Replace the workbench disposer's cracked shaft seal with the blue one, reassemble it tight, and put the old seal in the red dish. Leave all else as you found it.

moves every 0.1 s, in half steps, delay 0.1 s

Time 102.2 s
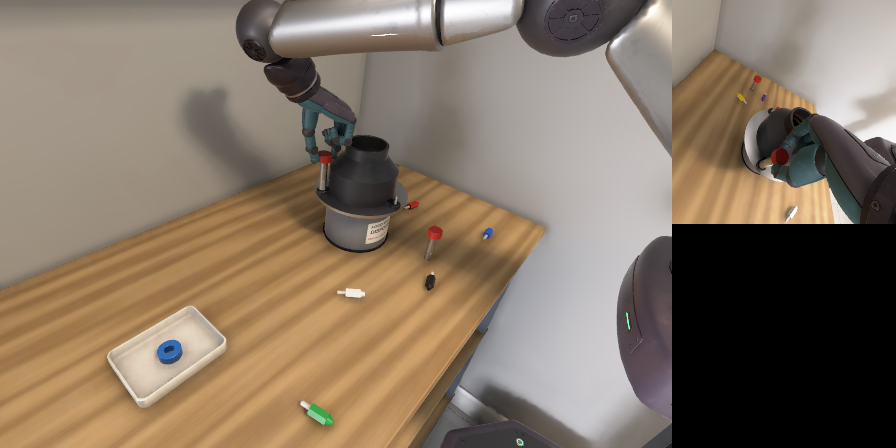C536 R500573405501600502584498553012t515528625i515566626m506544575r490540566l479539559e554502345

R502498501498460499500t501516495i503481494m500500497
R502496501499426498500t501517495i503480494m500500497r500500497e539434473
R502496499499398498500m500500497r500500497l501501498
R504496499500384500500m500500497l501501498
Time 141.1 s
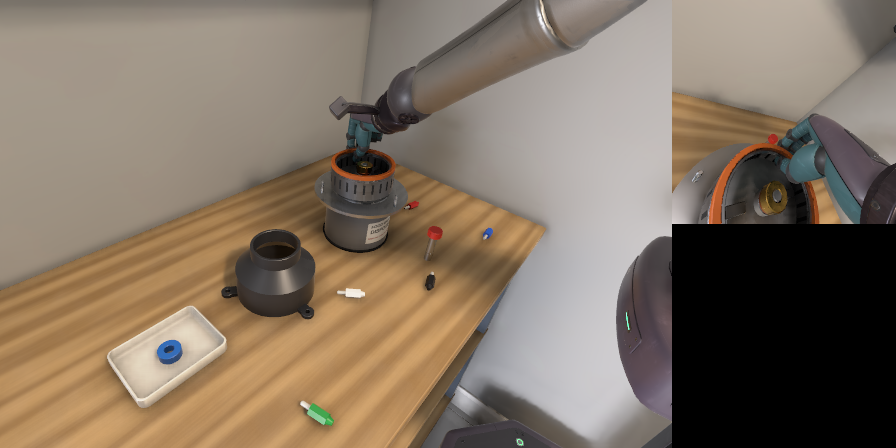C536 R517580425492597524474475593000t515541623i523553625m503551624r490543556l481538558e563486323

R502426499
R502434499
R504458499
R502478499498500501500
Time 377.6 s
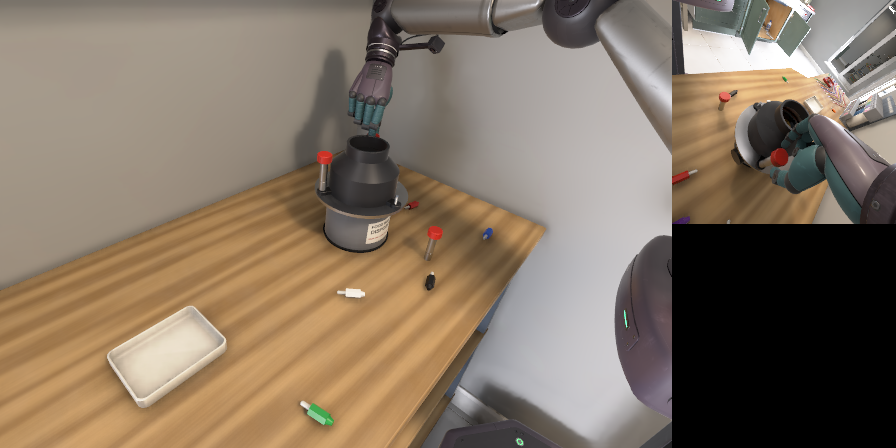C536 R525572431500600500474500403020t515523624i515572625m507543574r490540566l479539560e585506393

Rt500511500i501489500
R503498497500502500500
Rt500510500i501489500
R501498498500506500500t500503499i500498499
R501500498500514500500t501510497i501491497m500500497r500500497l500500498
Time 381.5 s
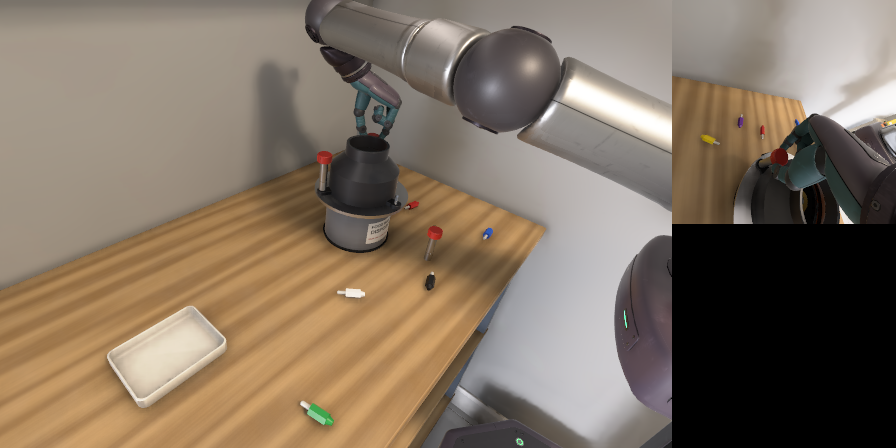C536 R525572431500600500598500520011t515529624i515565626m507545563r490543556l478541551e545522348

R504498499500482500500t500501500i500499500
R502498499500448500500t500498500i500502500
R502498499500412500500t500496500i500504500
R502498499500388500500t499494500i500506500m500500502r500499502l500499501e503450385
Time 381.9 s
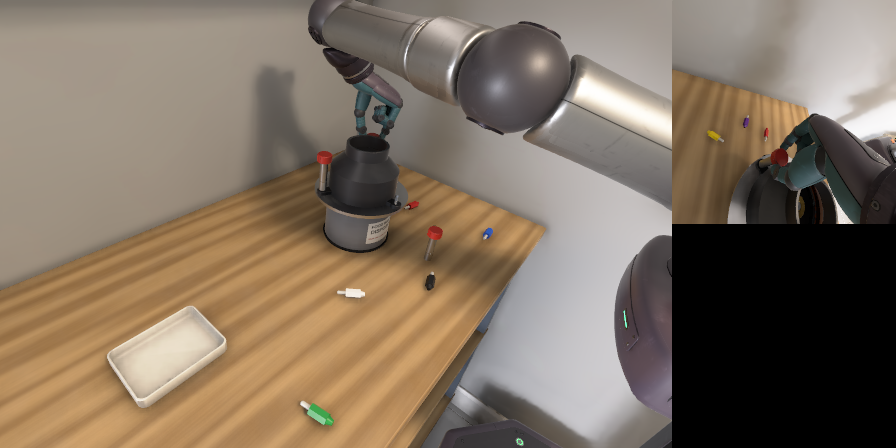C536 R525572431500600500592500538014t516527625i515567626m507545563r490543556l478541551e545521343

R504498499502378499500i500506500m500499506r500498504l500499503
R504498501502376499500t500497500i500503500m500498507r500497505l501498507
R504498501502376499500m500498508r500498506
R504498501502376499500i500499500m499500506r500500504l500500503
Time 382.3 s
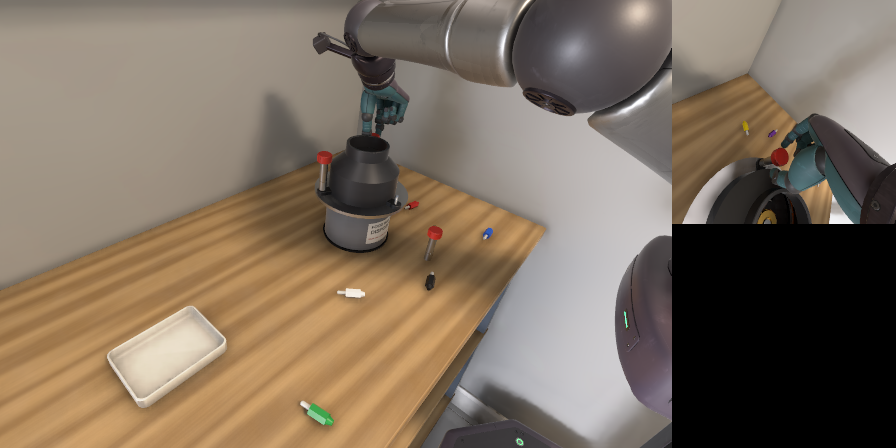C536 R525572431500600499542501591021t515522625i515573626m507544569r490541560l479539555e548509325

R504500499502378501500r500501503l500500502
R504500499502388501500t499500500r500500502l500500502
R504498499502398501500m500500501r500500502
R502496499501406502500e628414618
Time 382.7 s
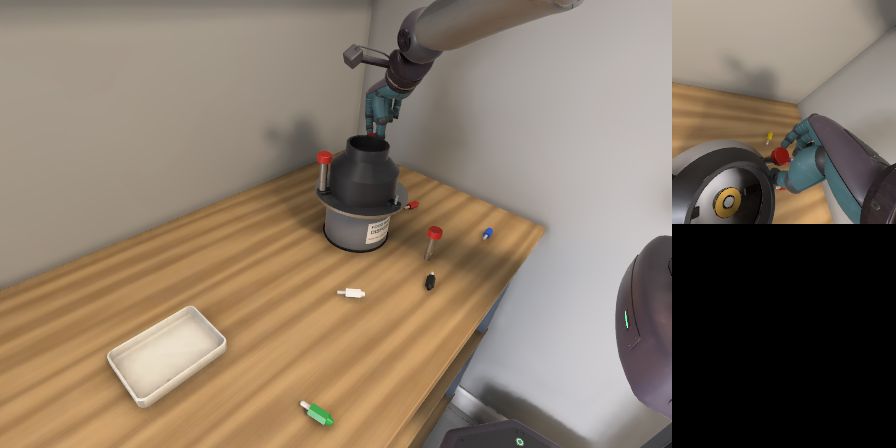C536 R525573431501600499472501596021t515522625i515572626m506544573r490541564l478539559e564485330

R500494500501410502500r500500501
R501492502501414502500
R501492502501410504500
R500492500501398504500
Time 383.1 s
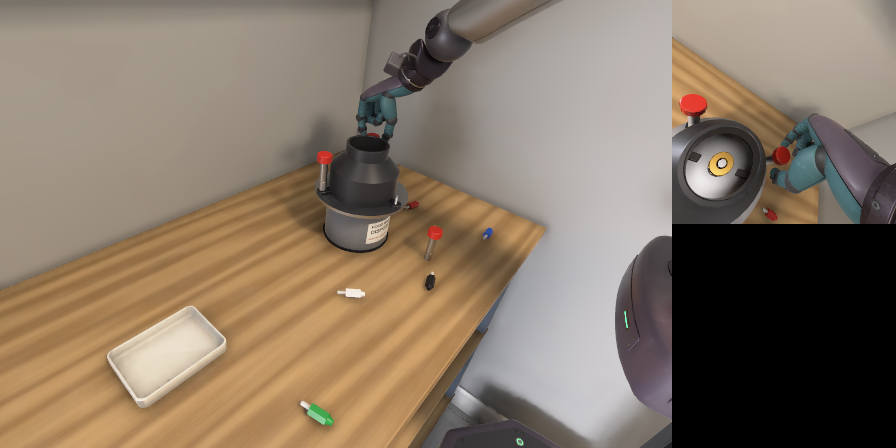C536 R525573431502600500426501567021t515522625i515572626m506543574r490541565l478539559e585472351

R501492502499388504500
R501494502499380502500e542540605
R502494501499378502500
R502496499499376502500
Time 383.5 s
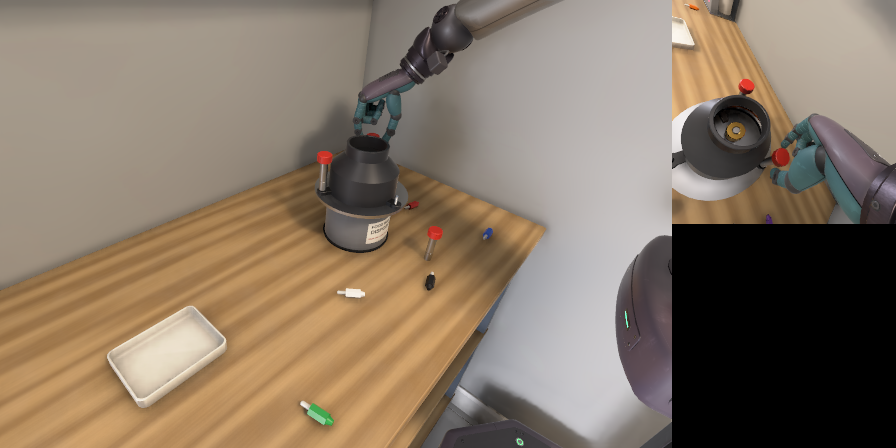C536 R525572431501600501400501504021t515522625i515572626m506543574r490541565l478539559e598475370

R504496501499376502500
R504498501498376501500
R504498501498376501500
R504500499498378501500
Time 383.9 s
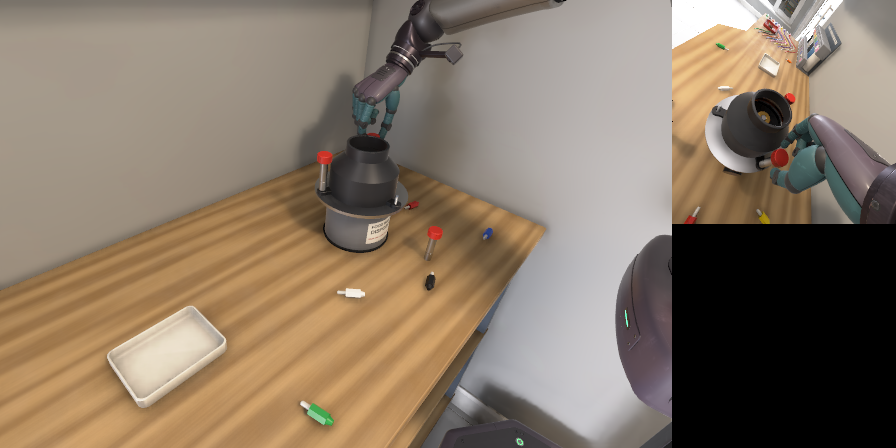C536 R525572431500600501425501434021t515522625i515572626m506543574r490541565l479539559e596488386

R504498499498394499500
R504498499498432499500
hold
hold
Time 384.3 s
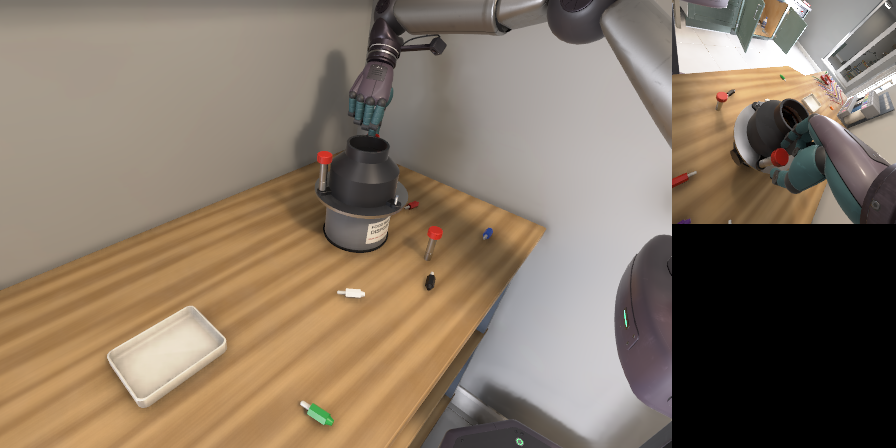C536 R525572431500600500473500404021t515522625i515572626m506543574r490541565l478539559e586505394

hold
hold
hold
Rt500504500i500494500
R501500498500502500500t500507500i500491500
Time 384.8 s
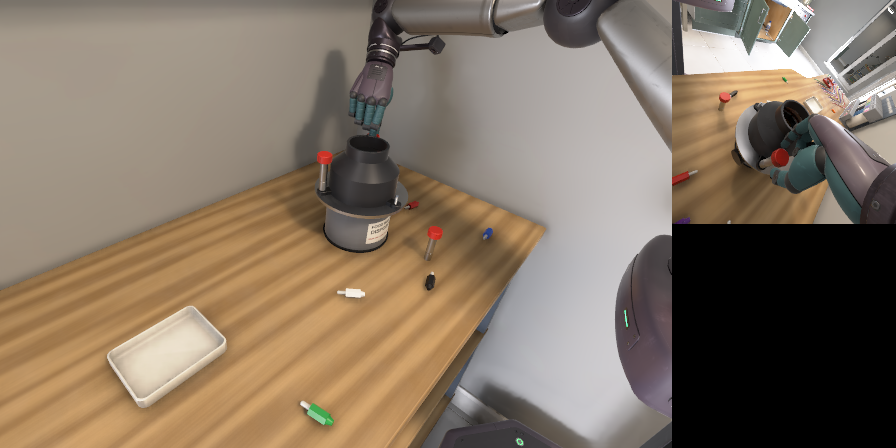C536 R525572431500600500474500403021t515522625i515572626m506543574r490541565l479539559e586506394

Rt501506499i501492498
R501498498500506500500t500504500i500494500
R502498499500514500500t500503499i500494499
R502498499500528500500t501509498i501489498m500500498r500500499l500500499e512474489
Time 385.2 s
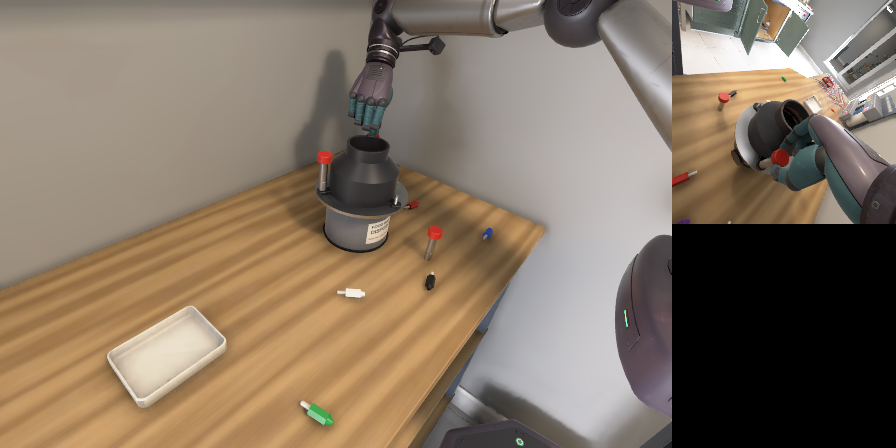C536 R525572431500600500473500404013t515527624i515566625m506543574r490541565l479539559e586506394

R502498499502564499500t502516495i503483494m500500497r500500497l501500497
R502498499502600499500t502517495i503481494m500500497
R502498499501624502500t502518495m500500497r500500497
R502498499501632502500m500500497r500500497l501500498
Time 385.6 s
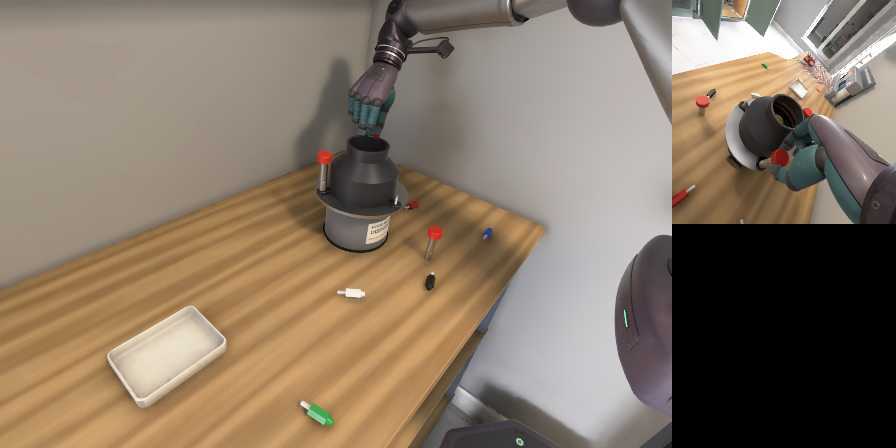C536 R525572431501600500442501418011t515528624i516564626m506544571r490541563l479539557e591496390

R502498499501634502500m500500497l501500498
R504498499502634499500m500500497r500500497l500500498
R504498499502632499500m500500497r500500497l500500498
R504498499502630499500e470446392
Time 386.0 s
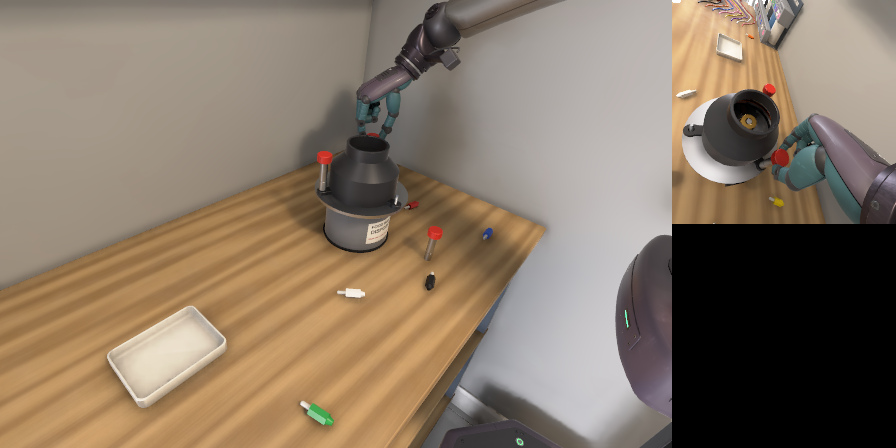C536 R525572431500600500403500477011t514528624i515564626m506544568r490540561l479539555e599479377

R504498499502616501500t503517495m500500497r500501498l500501498
R504500499502602501500
R504500499502590499500
R504500499499586498500m500501498r499501499l500501499
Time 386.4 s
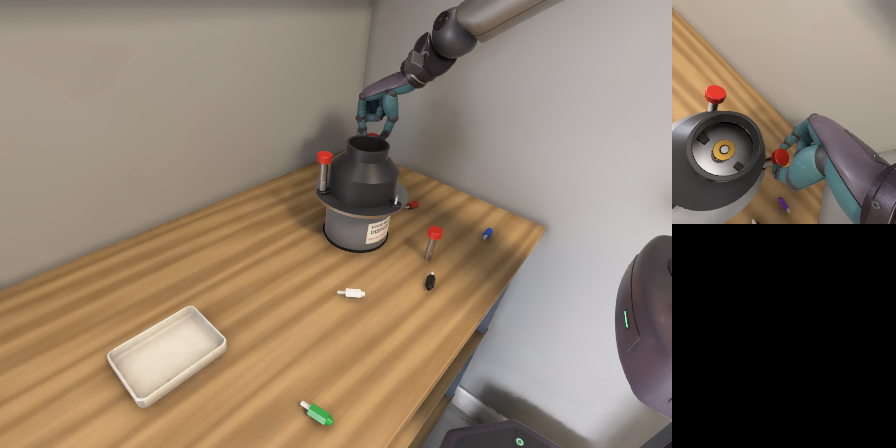C536 R525572431500600500418500557010t515529624i515564626m506544564r491541558l479540552e592471359

R503500497499584498500
R503500497501586498500e370570373
R503500497501596498500r500501499l500501499
R501498498501610498500
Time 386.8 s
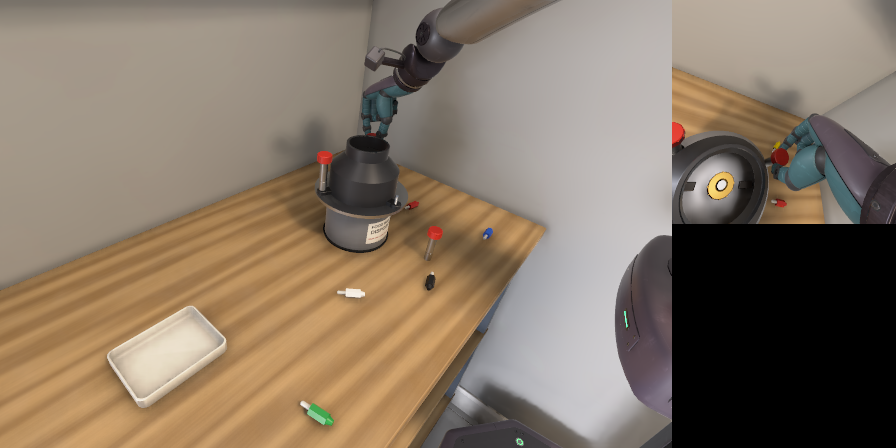C536 R525573431499600499458500591011t516529624i515564626m506545563r490542557l478541552e574477339

R501496498501622498500
R501496498501630496500
R501496498501632498500
R501498498499634498500
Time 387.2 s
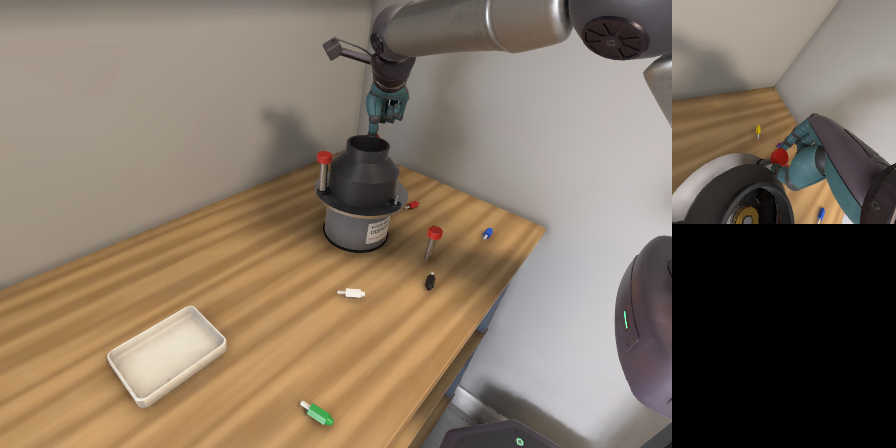C536 R525573431499600500529501596011t516528624i515564626m506545563r490542556l478542551e552502323

R501498498500634500500e470594607
R501498498498632501500
R503498497498600499500
R503498497498554499500
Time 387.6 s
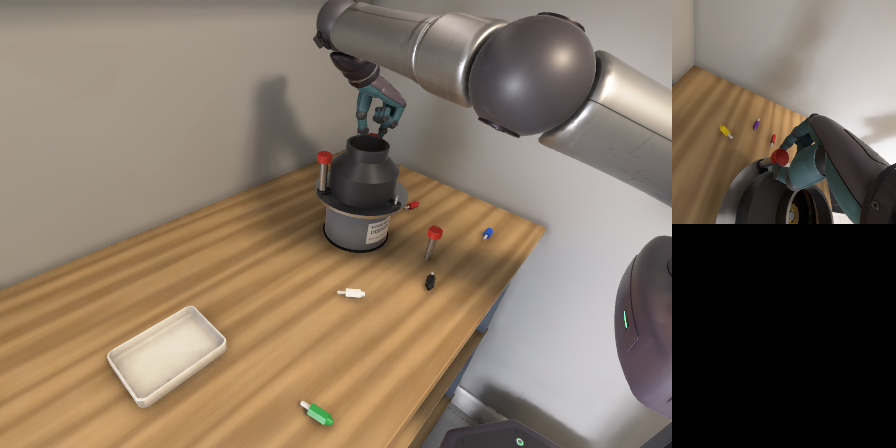C536 R525573431499600501585500552011t515529624i515564626m506545563r490542556l478542551e544520338

R503498497498518501500
Rt500516495i503481493r500501500
hold
Rt500515496i503483494
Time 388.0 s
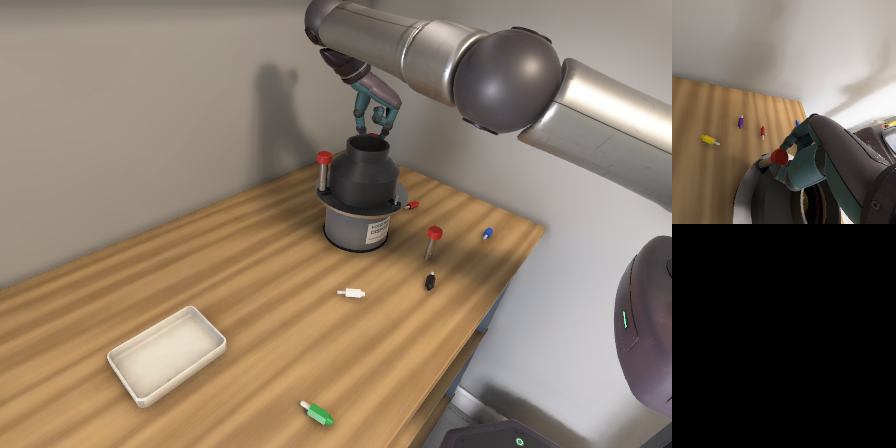C536 R525573431500600501598499521011t516528624i515564626m506545563r490543556l478542551e545522347

R501496498498496501500t500507498i501492498
R499496498498488501500t501500500i500501500r500499500
R500498500501458502500t500498500i499503500
R500498500501422502500t500496500i500504500e493472409
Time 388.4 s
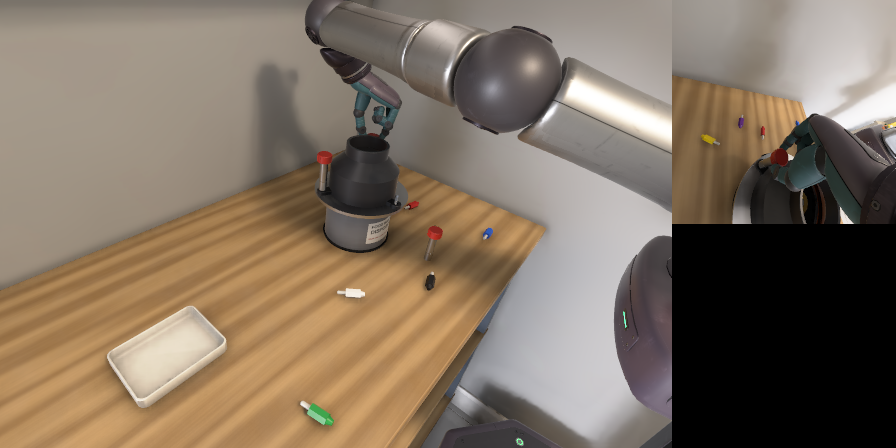C536 R525573431500600500597500523012t516527624i515565626m506545563r490543556l478542551e545522347

R502496499501392502500t499493500i500507500m500500502r500499502l500499501
R504496499500380500500t499496500i501506499m500498507r500499504l501498505
R504498499502376499500i500503499m500499509l500498504
R504500501502374499500m500499507r500499506l501498504
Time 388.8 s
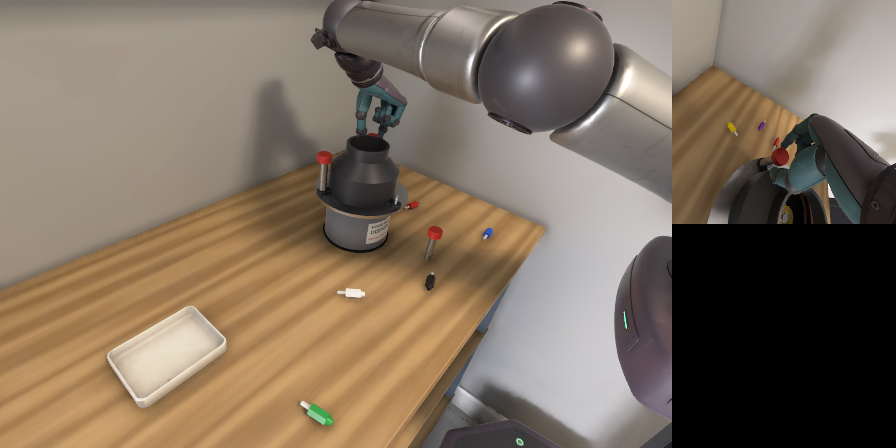C536 R524572431499600499571501571021t516522624i515572626m506544565r490542558l478541552e546514330

R504500501502374499500i500499500m500500505l501498503e568378482
R506500500502376499500r500499505l501499503
R506502498502384499500t499499500m500500502r500500502
R504500499502394501500i500499500r500500502
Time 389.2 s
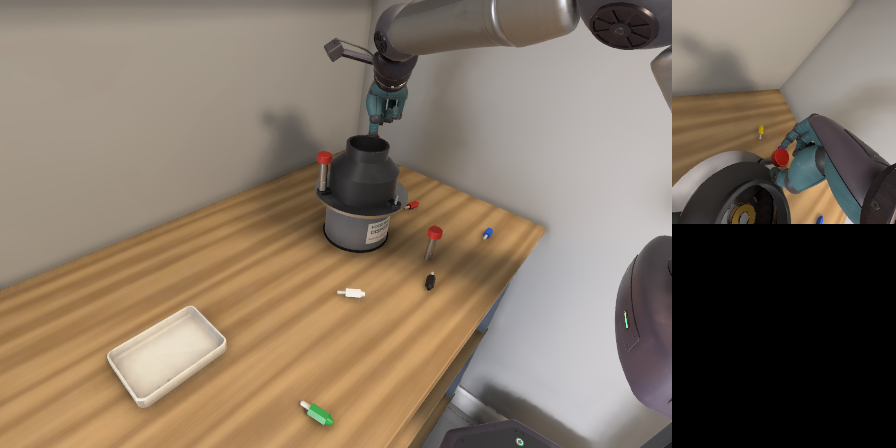C536 R525573431500600498502502600020t516522624i515572625m506543573r490540564l479538557e557493325

R502498499502402501500l500500501
R502494499503408503500
R502492499503412503500
R502492499503412503500l500501501
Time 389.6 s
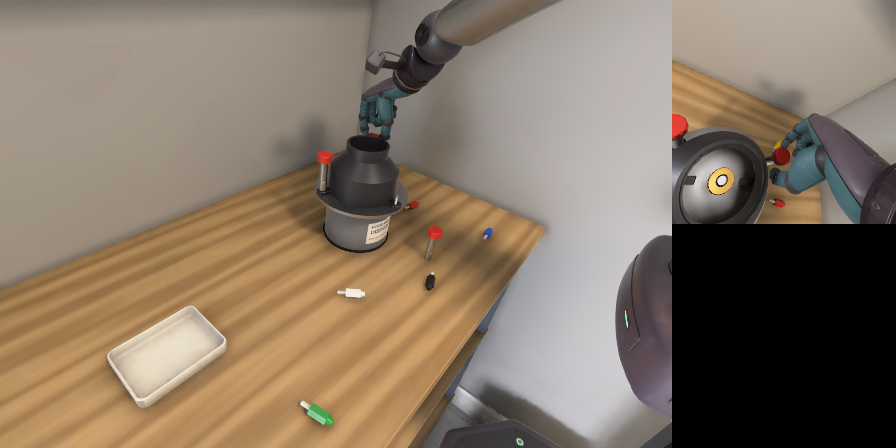C536 R525574431501600499443502582020t515522624i515572625m506543574r490540566l479538559e579474345

R499492498501402502500e592500608
R500492500501390502500e571520606
R500494500501382502500e547538603
R500496500499378504500
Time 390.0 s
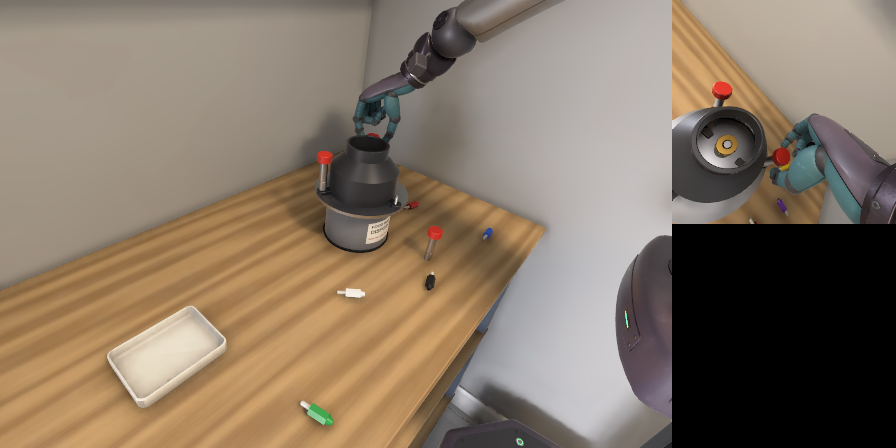C536 R525573431502600500407501537020t515522624i515572625m506543574r490540566l479539560e595473365

R502496499499376502500
R502498499499374502500
R504498499499374502500
R504500499499376502500
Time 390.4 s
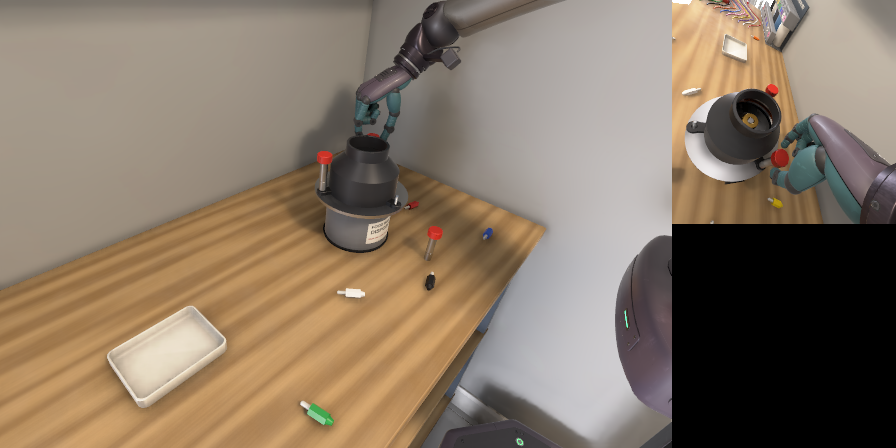C536 R525572431501600501407501463020t515522624i515572625m506543574r490540566l479539560e598483382

R504498499500376500500e436610556
R502498499500384500500
R501498498500418500500
hold
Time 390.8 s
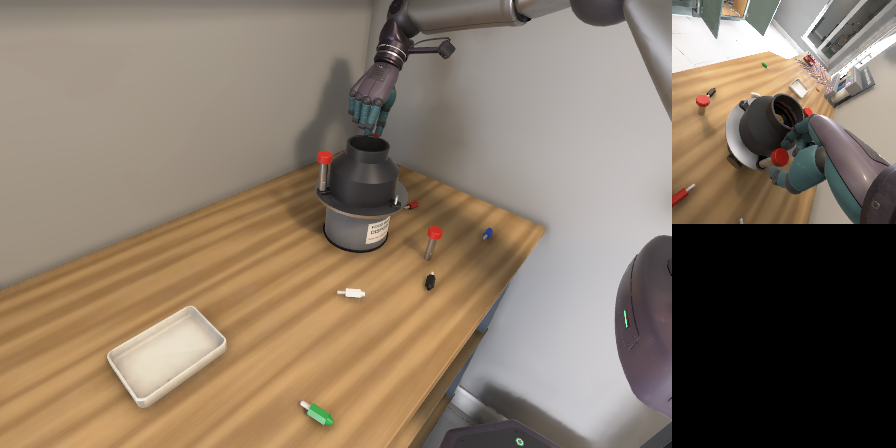C536 R525572431500600501458501409020t515522624i515572625m506543574r490540566l479539560e589501392

hold
hold
hold
hold
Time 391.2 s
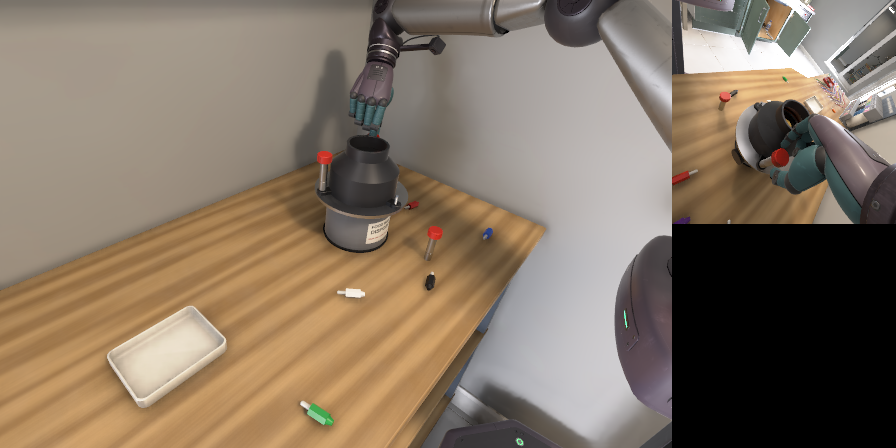C536 R525572431499600500474500403020t515522624i515572625m506543574r490540566l479539560e586506393

hold
Rt500511500i500489500
R501500498500502500500
Rt500511500i500489500
R501500498500504500500t501503499i501497499
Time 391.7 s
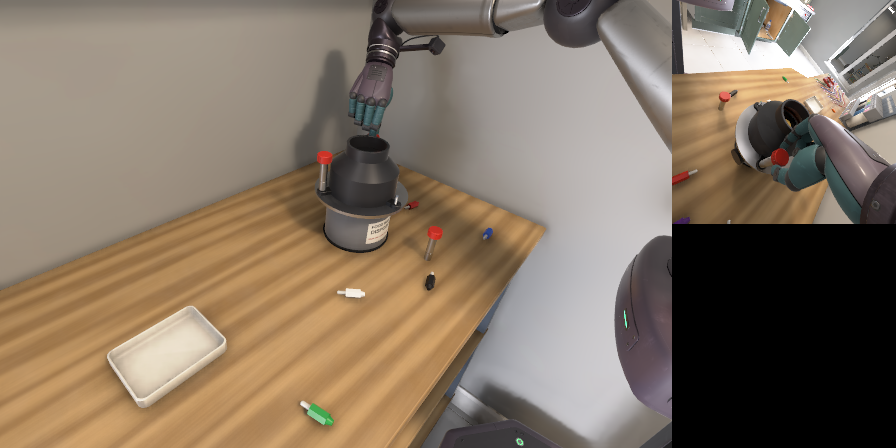C536 R525572431500600500474500403012t515528625i515566626m506543574r490540566l479539560e585506393

R499500498500514500500t501510497i502491497m500500498r500500497l500500498
R499500498500530500500t502516494i503485494m500500497l501500497
R502498499500564500500
R501498498500598500500t502518495i502483495m500500497r500500497l501501497
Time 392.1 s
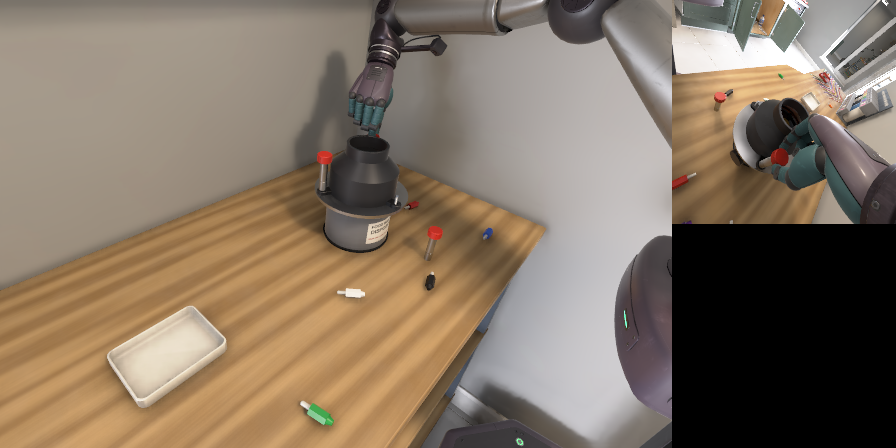C536 R525572431500600500466500406011t515528624i516565625m507543572r490540564l479539558e587504393

R501498498500622500500i502484495m500500497e558394446
R501498498501630502500m500500497r500500497l500500498
R502498499501632502500m500500497r500500497l500500498
R502498499501632502500
